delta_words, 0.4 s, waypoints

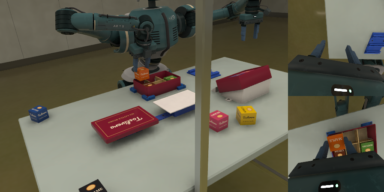R -42 353 1077, -17 94 29, 86 0 51, 49. L 528 312 1309, 0 100 0, -94 0 -34, 66. Base. Camera 469, -3 42 91, 100 8 0

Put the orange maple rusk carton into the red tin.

R right 2 down 21 near 3 ccw 1 close 2 B500500500
